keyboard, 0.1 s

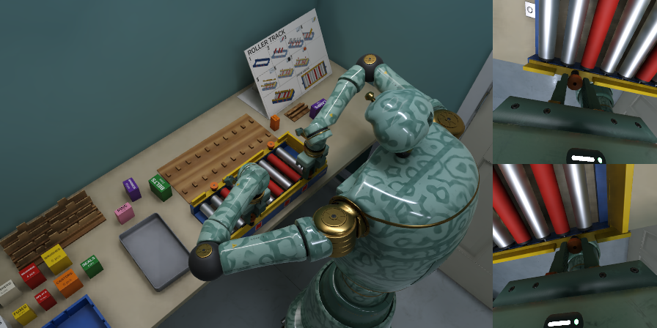R 235 1198 903, 0 100 0, 73 0 68, 25. L 33 1186 715, 0 100 -1, 73 1 68, 26. Base. Camera 2134, 1 79 62, 100 -1 0

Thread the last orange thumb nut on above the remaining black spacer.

R> x25 L> f2 x26
